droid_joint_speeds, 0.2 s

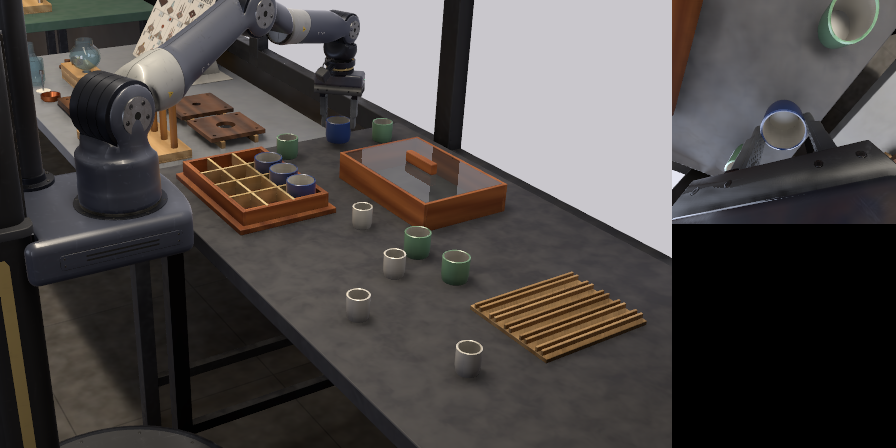R joints -24 78 24 0 78 -25, 679 272 59, 0 0 -100, -75 66 0, 56. Torso joints 566. Base. Camera -392 -1458 790, 47 76 -44, 86 -52 3

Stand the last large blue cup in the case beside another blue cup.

[-0.01, -0.50, 0.44, 0.00, 0.06, 0.01, 0.58, 0.000, 0.000, 0.000, 0.00]
